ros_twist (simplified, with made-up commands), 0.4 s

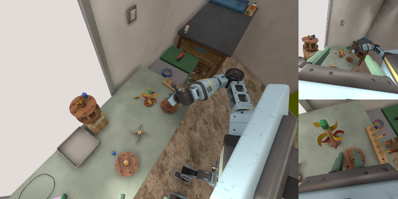R 427 -452 963, 46 -39 -80, -42 -89 18, 28. L 399 118 1297, 28 -95 -11, -95 -29 10, 110. Base. Camera 424 75 1757, 13 -50 -86, -94 -34 5

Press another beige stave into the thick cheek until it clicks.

right_twist: {linear: {x: -0.113, y: -0.211, z: -0.032}, angular: {x: -0.05, y: -0.38, z: -0.49}}
right_gripper: {position: 0.029}
left_twist: {linear: {x: 0.000, y: 0.000, z: 0.000}, angular: {x: 0.00, y: 0.00, z: 0.00}}
left_gripper: {position: 0.110}
cmd_vel: {linear: {x: 0.000, y: 0.000}, angular: {z: 0.000}}
